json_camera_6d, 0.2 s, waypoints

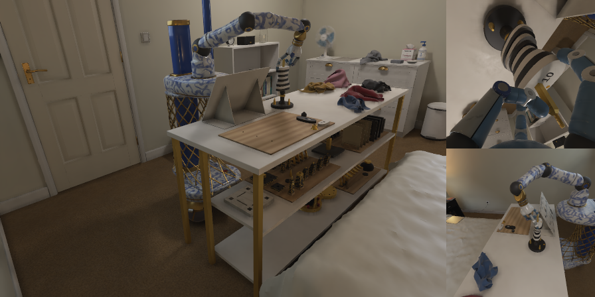R 389 -481 1671, -20 75 63, -63 -59 50, 89, tips 0 27 98, 56 31 146, -57 34 147. Base. Camera 1249, -5 -91 -40
{"arm": {"position": [0.389, -0.481, 1.671], "rotation": [-0.748, 0.298, -0.593, -0.633, -0.591, 0.500], "gripper": 0.089, "thumb": [0.000, 0.027, 0.098], "index": [0.056, 0.031, 0.146], "middle": [-0.057, 0.034, 0.147]}, "base": [0.000, 0.000, 0.000]}

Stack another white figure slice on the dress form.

{"arm": {"position": [0.389, -0.481, 1.670], "rotation": [-0.748, 0.299, -0.593, -0.633, -0.590, 0.501], "gripper": 0.088, "thumb": [0.000, 0.027, 0.098], "index": [0.061, 0.034, 0.146], "middle": [-0.062, 0.037, 0.147]}, "base": [0.000, 0.000, 0.000]}
